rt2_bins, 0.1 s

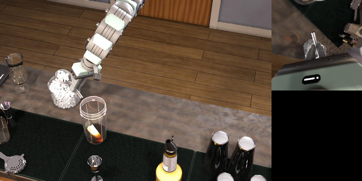R 766 -122 144, 6 -46 -88, 76 -55 34, 14. Base. Camera 1928 437 1361, -69 -18 -70, -24 97 -1

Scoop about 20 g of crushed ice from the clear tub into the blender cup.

0 128 128 128 128 128 128 255 128 128 128
